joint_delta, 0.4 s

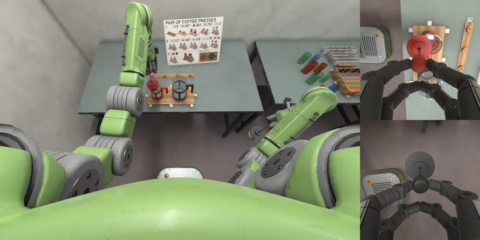R joints 46 -9 43 85 105 165 154, 351 -473 206, 0 0 -100, -8 -100 0, 17, tips 18 -15 145, 18 18 146, -18 4 141, -18 -5 140. L joints -6 28 49 36 120 148 -54, 626 144 309, 0 0 -100, 100 1 0, 17, tips 19 14 146, 18 -19 146, -18 -5 142, -18 4 142. Torso joints 843. Base. Head 0 66. Camera 93 -2 867, 40 0 -91, 0 -100 0

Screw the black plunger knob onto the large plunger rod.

R501499500501500500500485t500537476i499447456m500462468r500538469 L499479484560527459532485t500465479i495550463m500535474r500465473 B500500500 E500500
